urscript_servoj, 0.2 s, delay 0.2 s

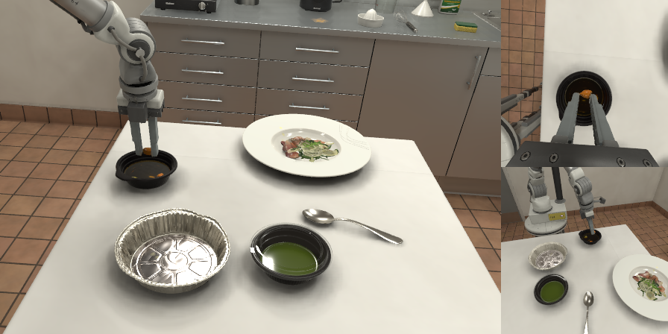R joints -23 24 10 107 8 44 116, 413 277 70, 0 19 -98, 100 -1 0, 21. Torso joints 275. Camera 622 -560 555, 1 85 -52, 100 3 7
servoj([-0.3969, 0.4206, 0.1670, 1.8687, 0.1373, 0.7636, 2.0295])
rq_move(188)
set_torso([0.275])

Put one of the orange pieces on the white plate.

servoj([-0.3358, 0.4364, 0.1912, 1.8315, 0.2381, 0.7307, 2.0012])
rq_move(193)
